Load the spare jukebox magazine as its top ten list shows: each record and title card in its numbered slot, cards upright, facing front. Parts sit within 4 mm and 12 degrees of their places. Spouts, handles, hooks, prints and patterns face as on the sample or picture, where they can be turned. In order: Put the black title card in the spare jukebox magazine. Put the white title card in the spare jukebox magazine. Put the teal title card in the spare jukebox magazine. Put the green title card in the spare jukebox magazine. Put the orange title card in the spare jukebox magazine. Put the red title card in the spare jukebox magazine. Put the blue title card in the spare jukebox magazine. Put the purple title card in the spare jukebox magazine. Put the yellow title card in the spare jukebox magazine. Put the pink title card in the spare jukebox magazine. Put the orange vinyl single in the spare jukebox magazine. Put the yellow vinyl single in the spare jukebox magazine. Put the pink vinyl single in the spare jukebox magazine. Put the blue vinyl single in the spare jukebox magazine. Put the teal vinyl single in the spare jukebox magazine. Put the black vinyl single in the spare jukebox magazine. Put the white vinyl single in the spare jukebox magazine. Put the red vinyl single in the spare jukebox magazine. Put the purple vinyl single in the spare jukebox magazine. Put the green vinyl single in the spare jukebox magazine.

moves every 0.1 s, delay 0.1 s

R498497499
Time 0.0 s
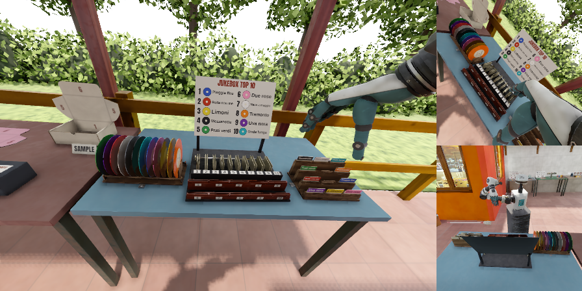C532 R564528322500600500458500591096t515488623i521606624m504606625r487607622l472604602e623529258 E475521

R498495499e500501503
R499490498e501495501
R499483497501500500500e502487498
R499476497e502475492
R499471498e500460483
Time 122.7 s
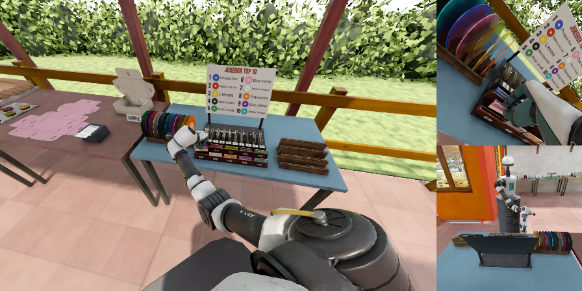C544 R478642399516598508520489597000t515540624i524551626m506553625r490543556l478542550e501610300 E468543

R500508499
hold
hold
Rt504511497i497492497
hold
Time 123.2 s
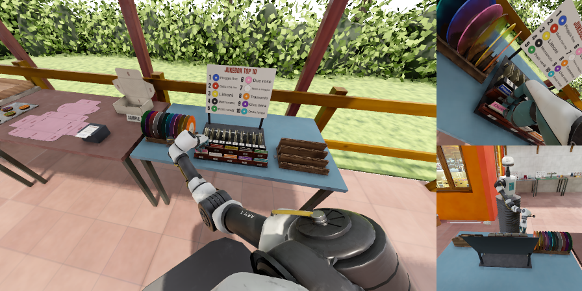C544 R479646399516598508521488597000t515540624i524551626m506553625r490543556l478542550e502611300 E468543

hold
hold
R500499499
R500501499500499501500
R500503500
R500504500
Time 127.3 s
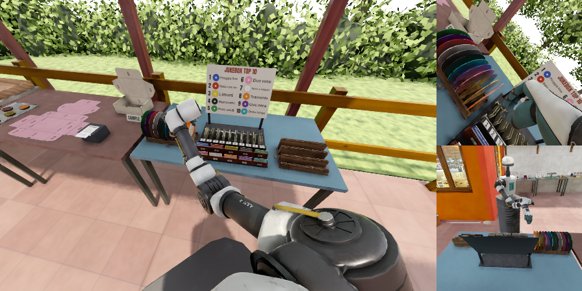C544 R470607410508596528479474594009t515535625i524558625m506558625r490540566l478539559e500603309 E468543

hold
hold
Rt499496501i500507502m500497498
Rt499481502i499522503m499487485
Rt500465501i497535501m499483466
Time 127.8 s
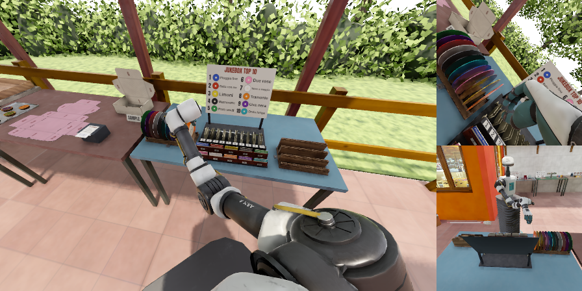C544 R470607410507596529478474594012t515532625i524563627m506556623r490540566l478539559e500603309 E468543

Rt501462498i494537497m500490457
Rt501471495i494525495m501499468
Rt500485496i495512496
Rm500501495
hold
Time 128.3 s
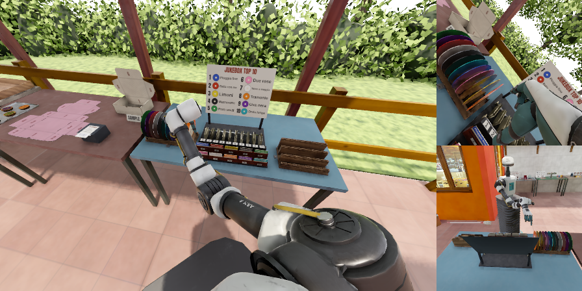C544 R471607410508596529478474594069t515489623i516602625m506543575r490540566l478539559e500603309 E468543

Rm500500499
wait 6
R498499501500496499500t500506502i499497501
R496499503501492497500t500518502i499488501
R494499506502487496500
R492500508502484495500i500491499
R492500510502482494500t500508499i500492499
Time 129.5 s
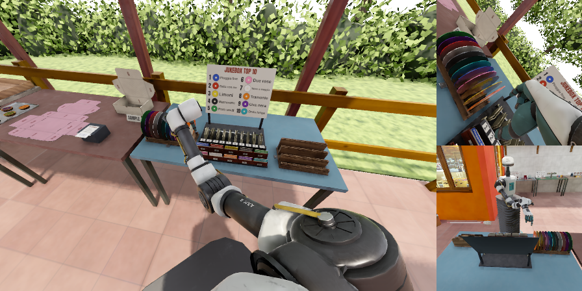C544 R469607412508595530469474591050t515502625i515591626m506543574r490540566l478539559e501603310 E468543

R492500510503481494500t500511500i500490500
R492499509503481495500t500511500i500488500
R492500509503481495500t500511500i500488500
R492499509503481494500t500509500i500488500
R492500509502481494500t500509500i500487500
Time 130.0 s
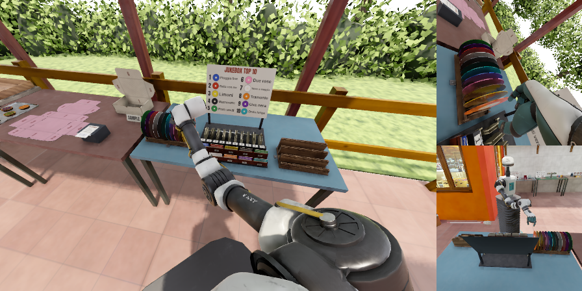C544 R465608417507593536440475576027t515517625i515576626m506543574r490540566l478539559e504600314 E468543

R492500509502481494500t500510500i501487500
R492500510502481495500t500511500i500493500
R492500510503481495500t500502499i500496499
R492499510503482495500t501506498i501492498m500500499r500500498l501500499
R492500509503482494500t500501499i500497499m500501500r499500500l501500500
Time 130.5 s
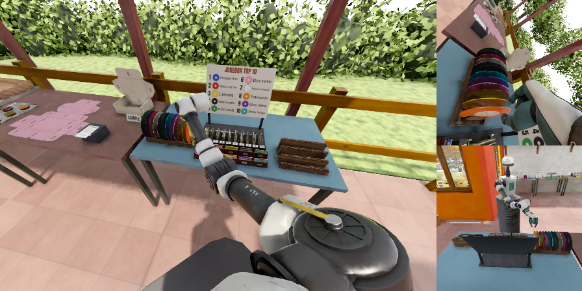C544 R461609423503591541417479552006t515531625i515561626m506543574r490540566l478539559e506593321 E468543

R493501508502483495500t501506499i501495499m500500499r500500499
R495506505502488496500t500508498i501494498m500500497r500500497l500501498
R497510502501493498500t500509498i501492498l501500497
R498509499t499498502i499506502m500500502r500500502l500500501
Rt500497501i499504501m500500503r500500503
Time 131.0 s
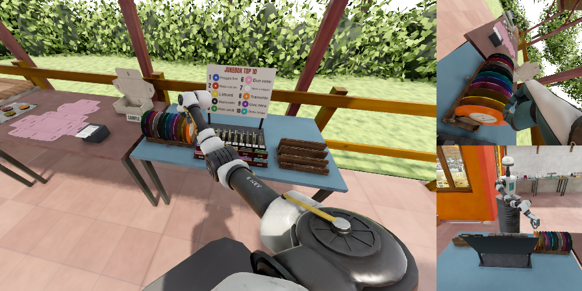C544 R458612427500589545406485531000t516539622i517551623m506543571r490540563l479539557e506585326 E468543

Rt500496502i499507502r500500502l500500502
Rr500500501l500500501
hold
Ri500501500
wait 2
R500506498
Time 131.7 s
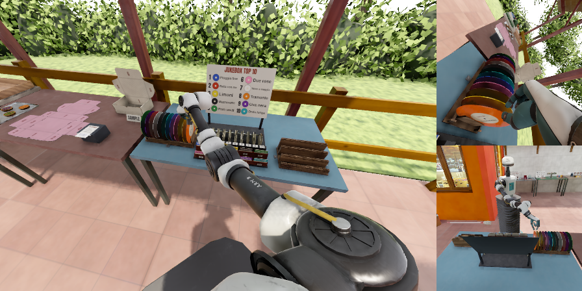C544 R458613427500589545406484530002t515534625i516559625m506544574r490540566l478539560e506585326 E468543

R501513498
R501518498
R500515498t500506500i500495500
R499510498
Rt500506500i501495500
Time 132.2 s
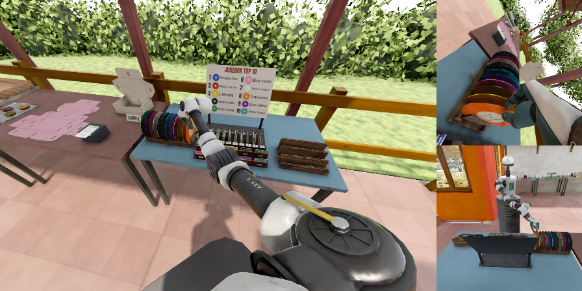C544 R458620427500589545406484530000t515537625i516557626m506544574r490540566l478539560e507587325 E468543

R500499498t500503499i501496499
Rt501512496i502488496m500500499r500500499l500500499
Rt502522490i503479490m500500497r500500497l501500497
Rt503528486i505473486
Rm500500497r500500497l501501497
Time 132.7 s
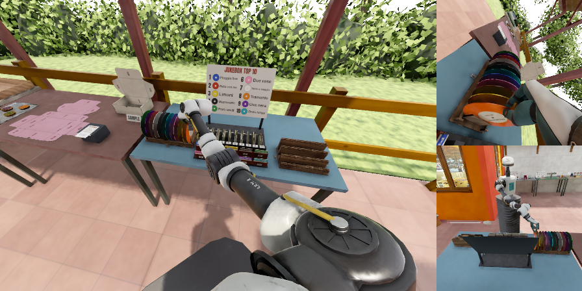C544 R458621427500589545406484530000t515542624i518553625m506544572r490540564l479539558e507588325 E468543

Rm500500497r500500497l501501497
Rt504526487m500500497r500500497
R500497498m500500497r500500497l500500498
hold
Rm500500497r500501497l500500498
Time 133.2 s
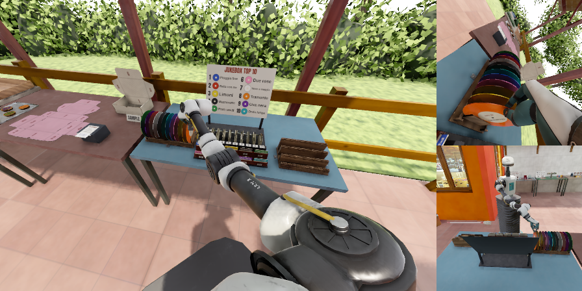C544 R458621427500589545406484530000t515542624i517552625m506544568r490540560l479540554e507588325 E468543

hold
Rt505526487m500500497l500501498
Rm500501498r500501499
R499492498
R499482498
R499471498m500501499r499501499l500501499
R500463498
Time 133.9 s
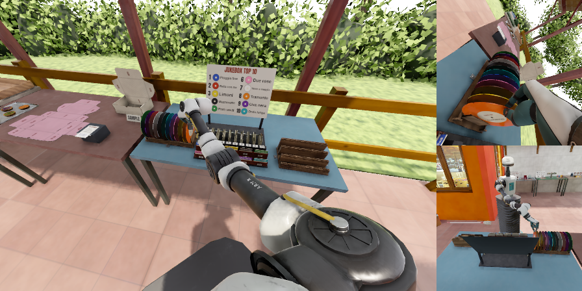C544 R458618426500589545406485530000t515542624i517552625m506545564r490541557l478541551e507587325 E468543

R502456498
R507449499
R520454498501500500500
R539469497
R554487496501499500500
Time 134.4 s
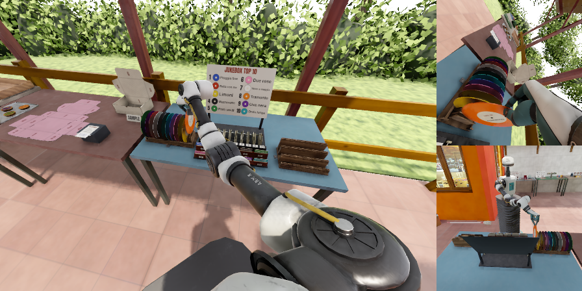C544 R461598427499589545406484530000t515542624i517552625m506546563r490542556l478542551e507583328 E468543

R561496497
R561498497
R560499496501499500500
R560498496
R560498496501499500500t506526487r500501500
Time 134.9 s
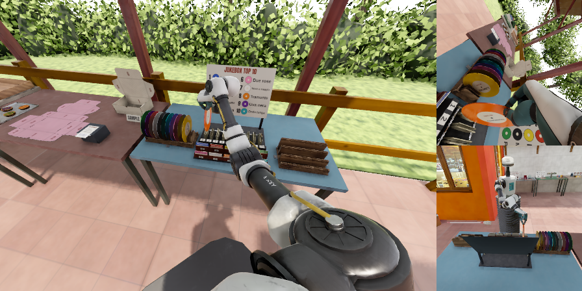C544 R489596426499588547406483529000t515542624i517552625m506546563r490542556l478542551e528591329 E468543

R561498497
R561498497501499500500
R561499497
R560498496501499501500
R560498496501499501500
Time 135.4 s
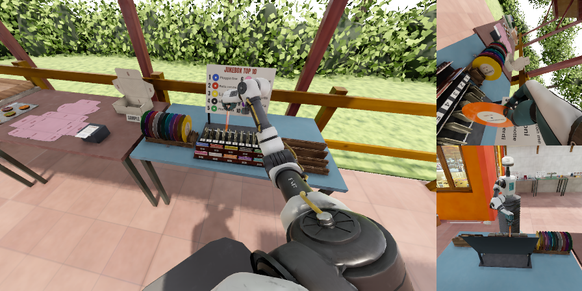C544 R518596425498588548405483527000t515542624i517552625m506546563r490543556l478542550e557591327 E468543

R560497496
R557504497501499500500
R550514497501499500500
R536521497
R519522498
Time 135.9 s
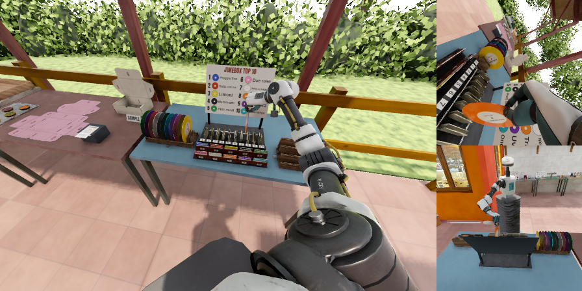C544 R545598424496587549405482525000t515542624i517552625m506546563r490543556l478542550e581582321 E468543

R505516498
R499508498
hold
hold
hold
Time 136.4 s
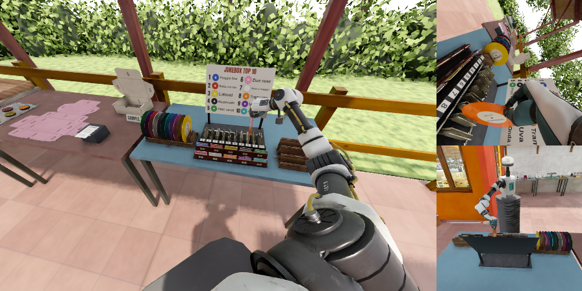C544 R550605424496587549405482525000t515542624i517552625m506546563r490543556l478542550e584582318 E468543

hold
R499498499
hold
hold
hold
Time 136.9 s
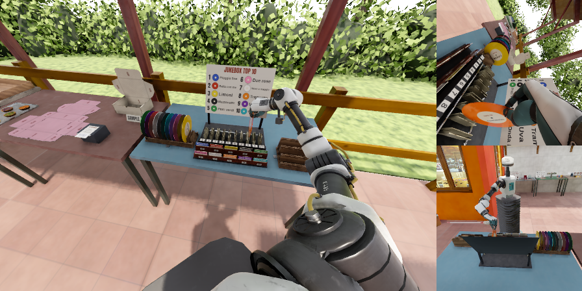C544 R550605424496587549405482525000t515542624i517552625m506546563r490543556l478542550e584582319 E468543

R499502499t507526488
R498506499
R498509499
R500510499
R500513499
R500517498
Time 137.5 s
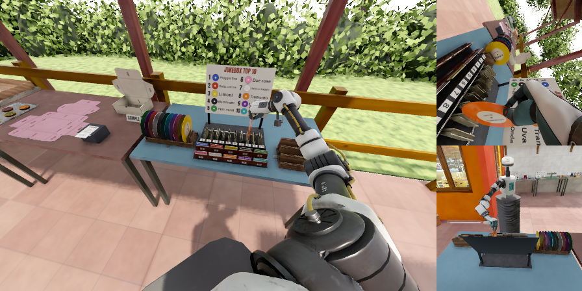C544 R550609424496587549405482525000t516542624i517552625m506546563r490543556l478542550e583583319 E468543

R500520498
R500520498
R500517498501500500500
R499512498
R500507498
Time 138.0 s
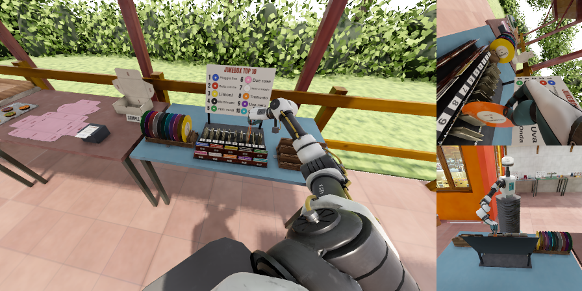C544 R550619424496587550405482525000t516542624i517552625m506546563r490543556l478542550e582587317 E468543

hold
hold
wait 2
Rt503514495i502486494
R499498499t500499500i500499500
Rt500498500i500502500
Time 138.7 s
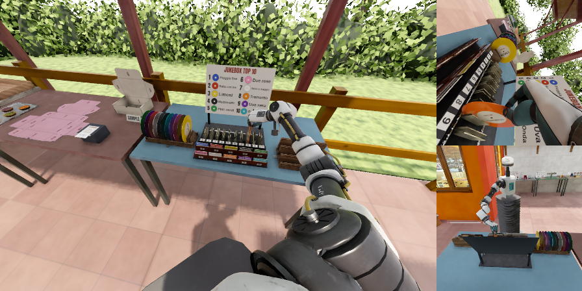C544 R550621424496587550405481525000t515541624i516553625m506546563r490543556l478542550e581588317 E468543

R499499498t501496500i500504500
Rt501495500i500506500m500500502r500499502l500499501
Rt500495500i499506500m500498507r500500504l501498505
Ri499503500m500499504r500499504l500499504
R499493499m500499506r500497504l501498504
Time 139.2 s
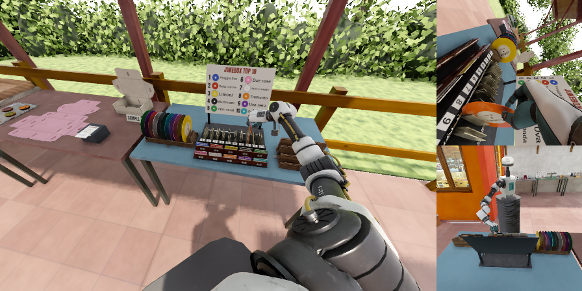C544 R550621424496587550405481525002t516535624i516559625m506544567r490542559l478540553e581588317 E468543

R499484499m500500505r500498504l501499504
R498476498m500500505r500499505l501499504
R497471497
R485474496m500500502
R468481495499500500500l500500501
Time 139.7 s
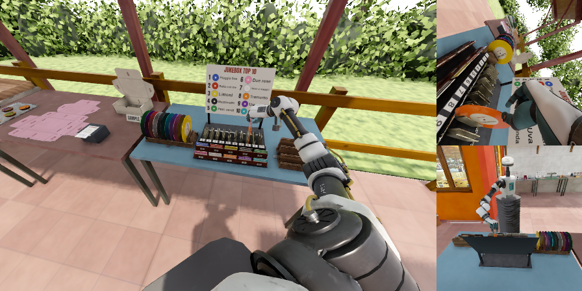C544 R549613424496587550405482525003t515534624i516560625m506544573r490540565l479539559e583585318 E468543

R449490494499501500500
R440495493499501500500
R437497493499501500500
R438497493499501500500
R437497492499501500500
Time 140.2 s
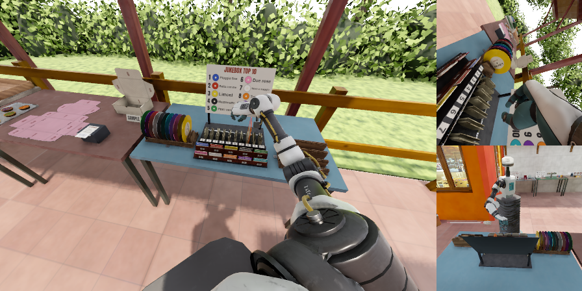C544 R525610422497588548405482526003t515534624i516559625m506544574r490540566l479539560e570594320 E468543

R437497491499501499500
R438497492499502499500
R438497492
R439498492499501500500
R439498492499501500500
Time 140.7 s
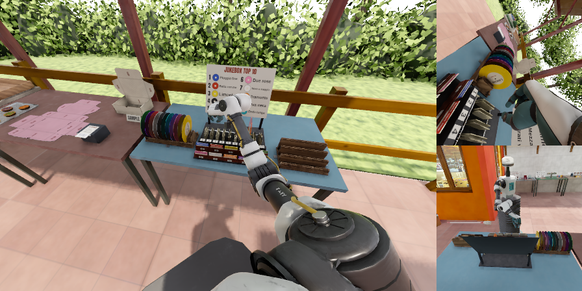C544 R495609418499588547406483529003t515534624i516559625m506544574r490540566l479539560e542602322 E468543

R448497493499501500500
R461497494
R478497496
R491498498500500500500
hold
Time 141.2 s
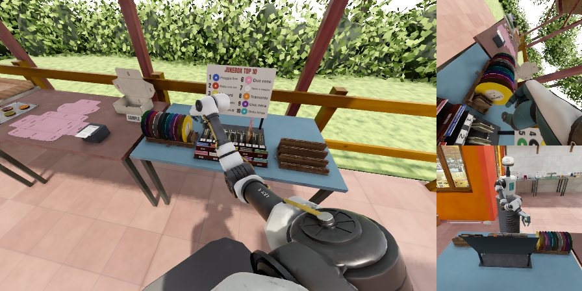C544 R476609416499589546406484530003t515534624i516559625m506544574r490540566l479539560e522601321 E468543

hold
hold
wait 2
B503502500
B511507500
B522513500
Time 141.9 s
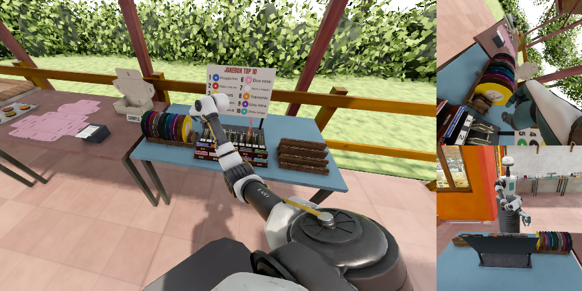C544 R476609416499589545406484530003t515534624i516559625m506544574r490540566l479539560e521601321 E468543

B531519501
B536523501
B537523501
R500498499 B533521500
B525515500
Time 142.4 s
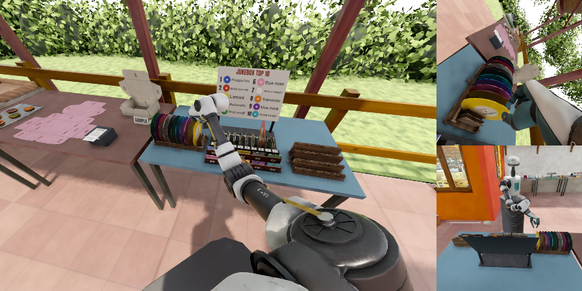C544 R476609416499589545406484530003t515534624i516559625m506544574r490540566l479539560e524601319 E469543

B514508500
hold
hold
hold
hold
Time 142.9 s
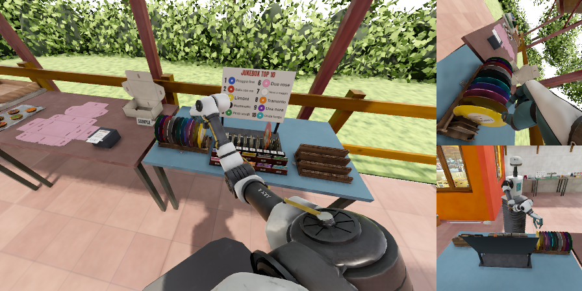C544 R477609416499589545406484530003t515534624i516559625m506544574r490540566l479539560e522602320 E468543

hold
hold
hold
hold
hold
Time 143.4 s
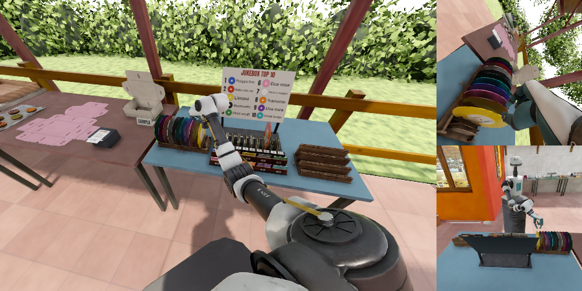C544 R476609416499589545406484530003t515534624i516559625m506544574r490540566l479539560e521601320 E469543

hold
hold
R499502499
R499506499
R499508499
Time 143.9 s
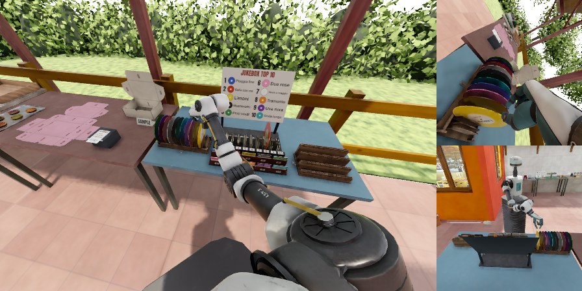C544 R476610416499589545406484530003t515534624i516559625m506544574r490540566l479539560e521601320 E468543

R499507498
R500503498
hold
hold
hold
hold
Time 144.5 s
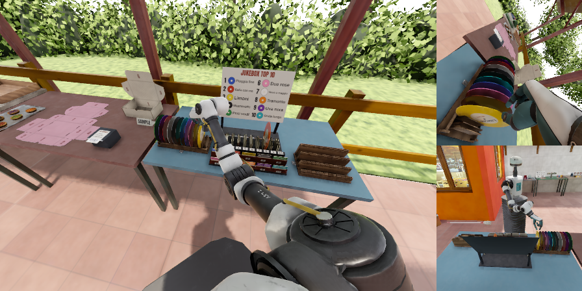C544 R476613416499589545406484530003t515534624i516559625m506544574r490540566l479539560e522602320 E468543

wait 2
R499506499
R499513499499501500500
R499519498
R500516498t500505500i501496500
R500511498
R500504499t500505500i501496500
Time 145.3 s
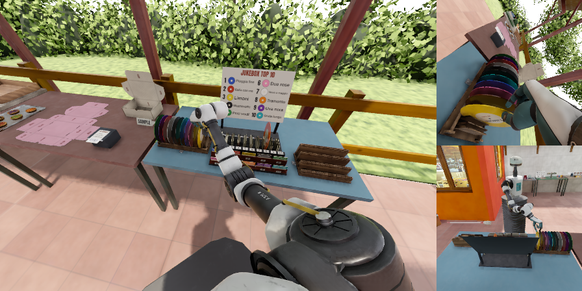C544 R476619416500590544406484531002t515535624i516559625m506544574r490540566l479539560e522604318 E468543

Rt500505500i500496500
Rt500505500i500496500
Rt500503500i500496500
Rt501510496i502490496m500500498r500500499l500501499
Rt502520491i504480490m500500497r500500497l501500497
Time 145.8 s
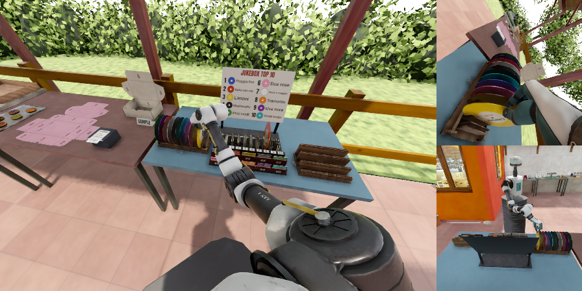C544 R476620416499590544406484531000t515540625i516555626m506544574r490540566l479539560e522604318 E468543

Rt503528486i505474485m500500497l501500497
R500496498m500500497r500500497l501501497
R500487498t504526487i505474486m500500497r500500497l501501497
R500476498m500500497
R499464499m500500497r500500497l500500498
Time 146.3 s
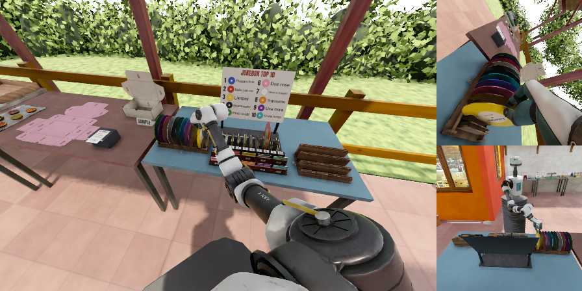C544 R476620416500590544406484531000t515543624i517553625m506544570r490540562l479540555e522604318 E468543

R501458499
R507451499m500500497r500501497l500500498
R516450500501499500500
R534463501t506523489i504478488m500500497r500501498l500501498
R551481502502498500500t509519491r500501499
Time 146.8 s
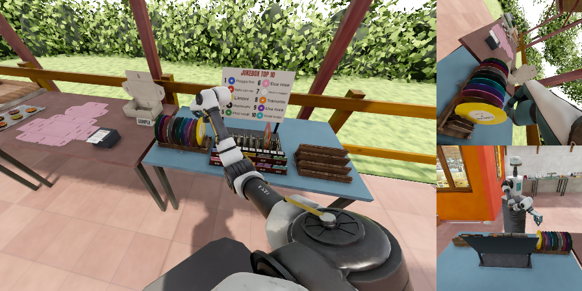C544 R478600416499589545406484531000t509549621i518545622m506544565r490541558l479540552e522598324 E468543

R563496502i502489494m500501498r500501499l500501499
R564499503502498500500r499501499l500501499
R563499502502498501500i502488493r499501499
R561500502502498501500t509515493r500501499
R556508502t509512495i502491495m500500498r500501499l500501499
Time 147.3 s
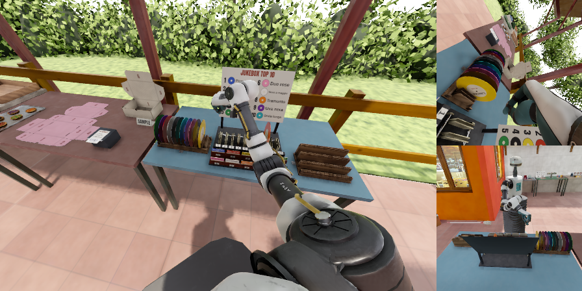C544 R506596418498588548405483527000t509552619i519541620m506546564r490542556l478542551e549596325 E468543

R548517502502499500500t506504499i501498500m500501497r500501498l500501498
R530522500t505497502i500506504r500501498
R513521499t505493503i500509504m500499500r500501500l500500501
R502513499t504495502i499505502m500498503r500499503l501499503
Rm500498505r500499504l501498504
